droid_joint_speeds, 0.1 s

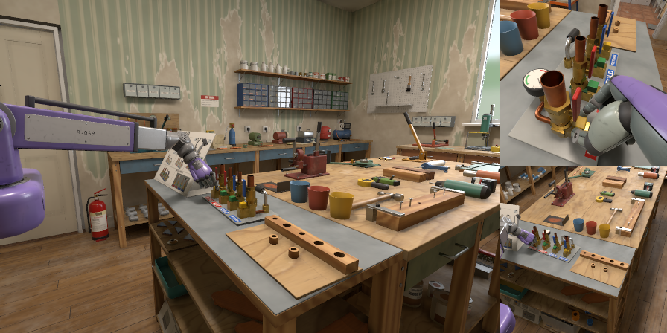R joints -21 82 102 -39 -78 141, 689 104 57, 53 5 -85, -18 -97 -17, 0, tips 14 33 122, 16 64 122, 7 33 72, -8 29 66, -17 30 58. Torso joints 677. Base. Camera 167 -767 323, 62 77 -18, 78 -63 0

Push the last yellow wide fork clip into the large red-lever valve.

[0.00, 0.00, 0.000, 0.00, 0.00, 0.00, 0.99, -0.003, -0.011, 0.001, -0.008, 0.012, 0.001, 0.000, 0.000, 0.000, 0.000, 0.000, 0.000, 0.000, 0.000, 0.000, 0.000, 0.000, 0.000, 0.00]
